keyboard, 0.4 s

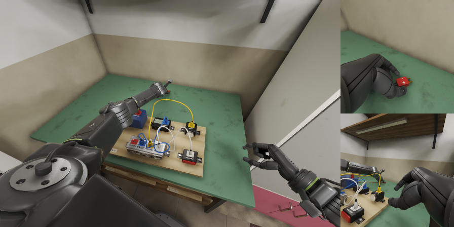R 245 383 193, -66 61 44, 6 -54 84, 11, tips 13 22 105, 13 56 105, 6 36 62, -8 34 56, -18 33 50. L -26 526 726, 52 74 43, 64 0 -77, 18, tips 13 -18 104, 12 -61 106, 5 -36 62, -8 -34 55, -18 -33 50. Base. Head 29 46. Camera 544, 0 72 70, 100 0 0

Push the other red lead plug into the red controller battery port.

L> f1 x1 thumb 0 -1 0 index 0 2 -1
